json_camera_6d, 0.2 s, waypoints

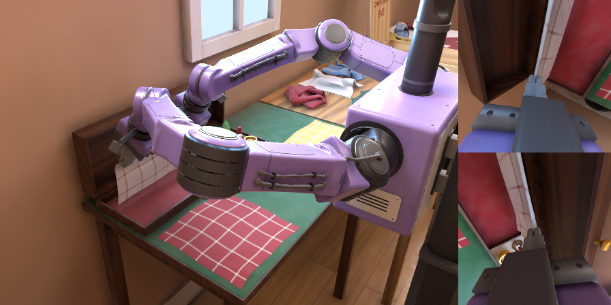R -142 -54 1156, -44 56 71, -67 -73 16, 2. L -253 19 1035, -44 56 70, 67 73 -17, 2. Base. Camera 692, 0 -86 -51
{"right": {"position": [-0.142, -0.054, 1.156], "rotation": [-0.605, 0.399, -0.689, -0.667, -0.727, 0.163], "gripper": 0.002}, "left": {"position": [-0.253, 0.019, 1.035], "rotation": [0.605, -0.396, 0.690, 0.666, 0.727, -0.166], "gripper": 0.002}, "base": [0.000, 0.000, 0.000]}

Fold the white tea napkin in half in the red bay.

{"right": {"position": [-0.161, -0.059, 1.172], "rotation": [-0.605, 0.402, -0.688, -0.645, -0.753, 0.128], "gripper": 0.003}, "left": {"position": [-0.270, 0.014, 1.049], "rotation": [0.605, -0.399, 0.689, 0.645, 0.753, -0.130], "gripper": 0.003}, "base": [0.000, 0.000, 0.000]}
